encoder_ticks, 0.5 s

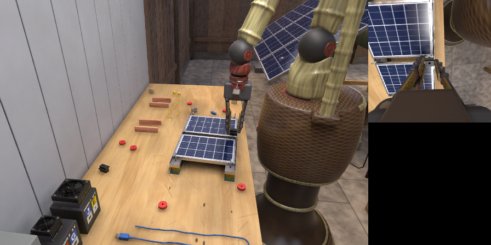R joints -45 -16 55 113 0 27 126, 271 245 99, 0 0 -100, -99 -16 0, 26. Torso joints 193. Base. Camera 136 1117 584, 32 -82 -47, -93 -36 -1
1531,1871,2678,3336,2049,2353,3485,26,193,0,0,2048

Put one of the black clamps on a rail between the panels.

1531,1889,2691,3330,2048,2328,3486,14,190,0,0,2048
